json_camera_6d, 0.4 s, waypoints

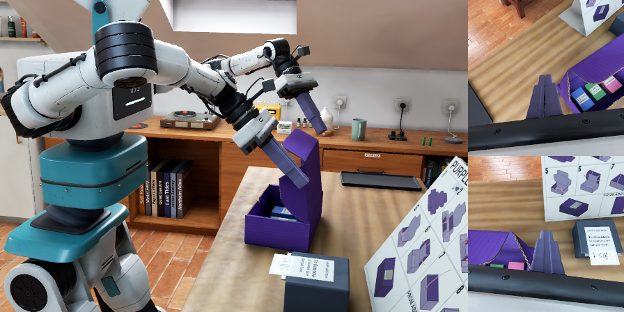R 141 51 984, 67 74 6, -34 37 -86, 0. L 234 -74 1265, 44 87 -23, -70 18 -69, 0. Base. Camera 1350, 2 -96 -28
{"right": {"position": [0.141, 0.051, 0.984], "rotation": [0.663, -0.558, -0.499, -0.339, 0.371, -0.865], "gripper": 0.000}, "left": {"position": [0.234, -0.074, 1.265], "rotation": [0.557, -0.465, -0.689, -0.703, 0.178, -0.688], "gripper": 0.000}, "base": [0.000, 0.000, 0.000]}

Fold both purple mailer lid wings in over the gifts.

{"right": {"position": [0.141, 0.052, 0.984], "rotation": [0.662, -0.558, -0.500, -0.339, 0.372, -0.864], "gripper": 0.000}, "left": {"position": [0.247, -0.030, 1.267], "rotation": [0.716, -0.595, -0.365, -0.354, 0.141, -0.924], "gripper": 0.005}, "base": [0.000, 0.000, 0.000]}
